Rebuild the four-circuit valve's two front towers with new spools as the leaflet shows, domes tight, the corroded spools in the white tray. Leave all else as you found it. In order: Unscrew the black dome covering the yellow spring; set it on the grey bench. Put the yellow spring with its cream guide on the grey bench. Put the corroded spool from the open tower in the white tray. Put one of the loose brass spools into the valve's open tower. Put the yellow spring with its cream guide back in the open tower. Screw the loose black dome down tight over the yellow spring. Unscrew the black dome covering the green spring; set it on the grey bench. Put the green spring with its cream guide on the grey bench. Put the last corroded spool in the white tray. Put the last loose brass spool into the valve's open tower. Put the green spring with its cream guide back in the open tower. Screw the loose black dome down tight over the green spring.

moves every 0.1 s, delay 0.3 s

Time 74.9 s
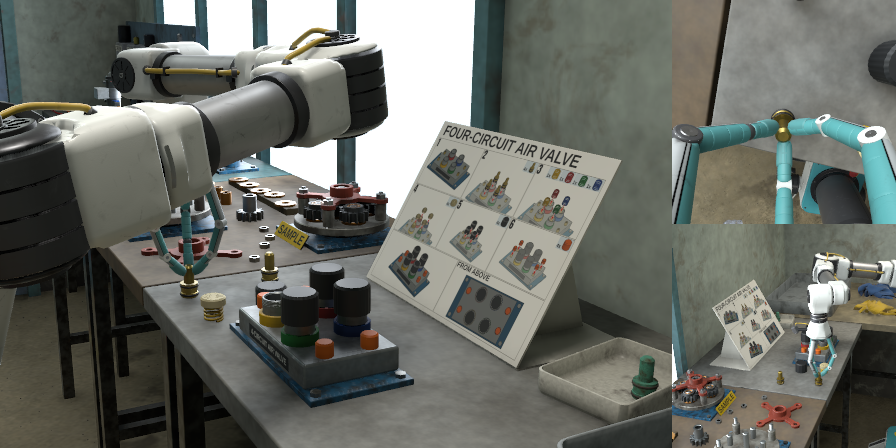C514 R450590556500600500519500402010t500488698i510505698m490507699e504517481

R505447491t500515494i480489491m520487490e501473490
R512461482e511479482
R520474472
R528486460t500515495
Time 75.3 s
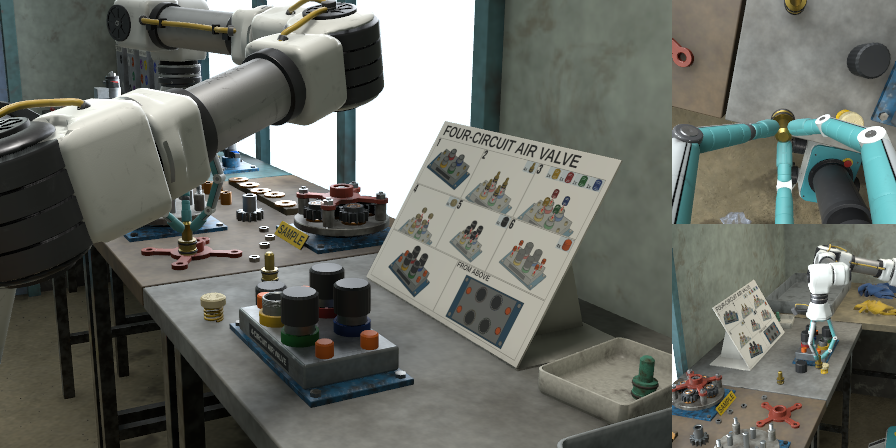C514 R451572554500600501519500402010t500488698i509505698m490506699e503508479

R535493451
R539497445e541504450
R540499443e540505445
R540499443e536505443
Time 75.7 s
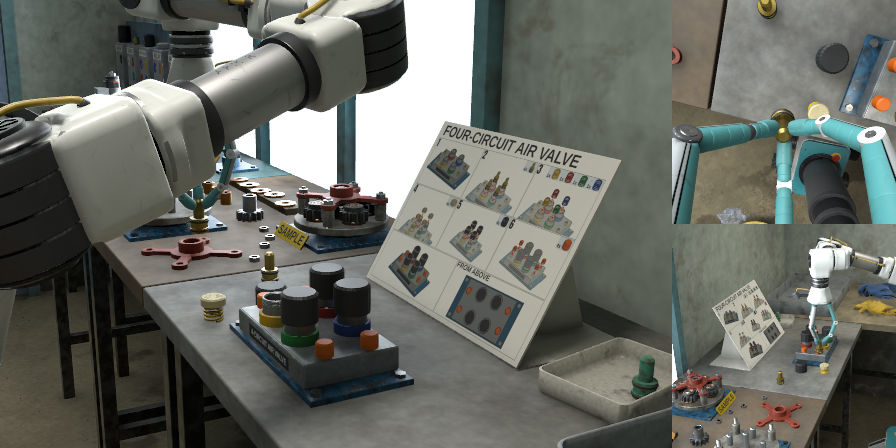C514 R459565543500600501519501402010t500489698i509505698m490506699e512506469

R540499443e533507441
R539500445e529509441
R536501448e525510442
R529506458e519511451
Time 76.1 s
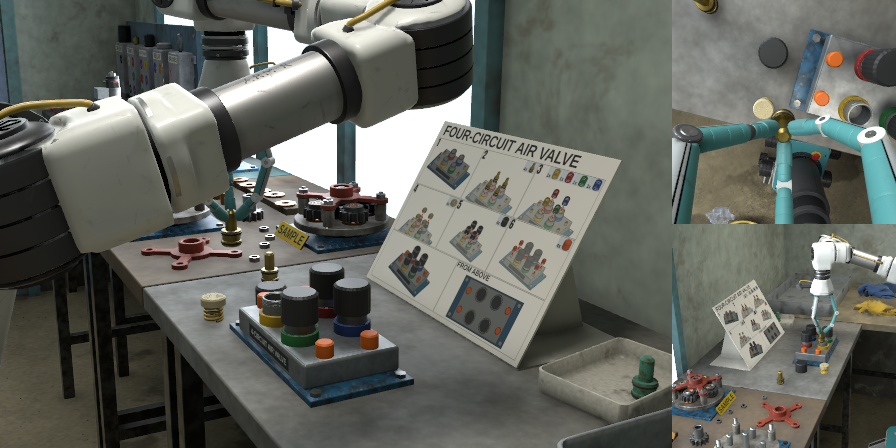C514 R473565524500600501519501402010t500489698i509505698m490506699e525507449

R521513469
R512520483
R505523493
R500517498
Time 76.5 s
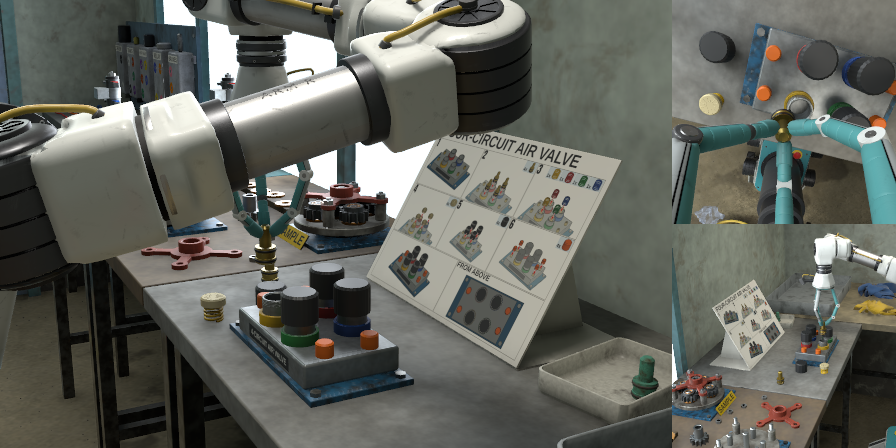C514 R484567508500600501519501402010t500489698i509505698m490506699e533510432

R498509500
hold
hold
hold
